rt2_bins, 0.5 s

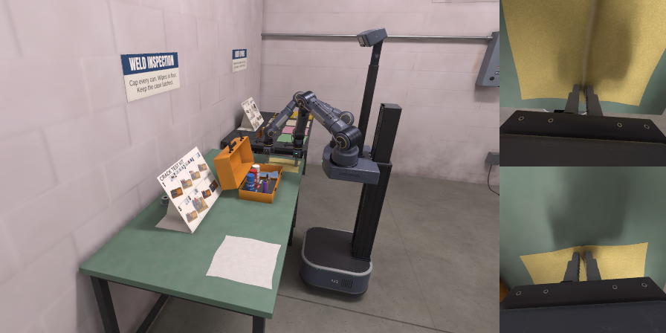R 562 -125 13, 0 0 -100, -2 -100 0, 10. L 352 -124 13, -1 0 -100, -2 -100 0, 11. Base. Camera 215 1754 804, 23 -89 -40, -97 -26 2

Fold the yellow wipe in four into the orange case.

0 128 128 128 129 127 128 251 128 129 128 129 127 128 252 128 128 128
